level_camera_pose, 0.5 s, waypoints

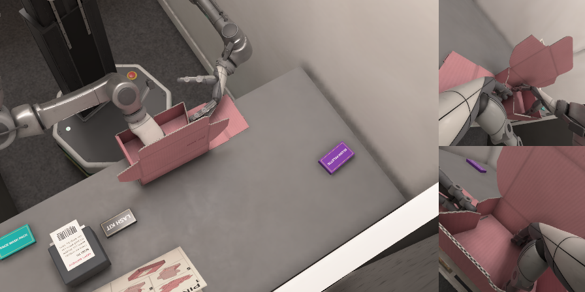R -125 1300 550, -1 100 1, 66 2 -75, 101, tips 9 -7 134, 25 109 135, 7 111 135, -11 110 131. L -37 1241 685, -95 5 -32, -32 -36 88, 104, tips 9 10 133, 25 -113 134, 6 -113 135, -11 -113 131. Base. Camera 2170, 5 92 39, 100 -5 0
R469825388499600501566502425101t500500500i500500500m500500500r500500500 L491810421405505468468464588104t500500500i500500500m500500500r500500500 B500500500

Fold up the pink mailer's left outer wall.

R468827388496600504566505425103t499497499m500498502 L504813441405493469473470591104r499500500
